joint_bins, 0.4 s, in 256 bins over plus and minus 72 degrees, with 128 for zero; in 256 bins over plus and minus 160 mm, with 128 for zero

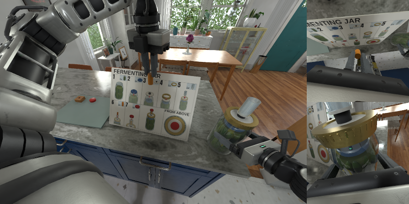R joints 72 60 -103 119 -20 -18 93, 476 -96 100, 66 67 -34, 72 -70 0, 103. L joints 116 53 -85 108 -71 107 -123, 396 227 313, 9 0 -100, -2 -100 0, 18. Torso joints 468. Base. Head 31 40. Camera 113 44 461, 65 40 -64, 52 -86 0

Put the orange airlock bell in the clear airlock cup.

128 128 128 128 128 128 128 216 133 98 124 109 134 123 117 0 128 128 128 128 128 128
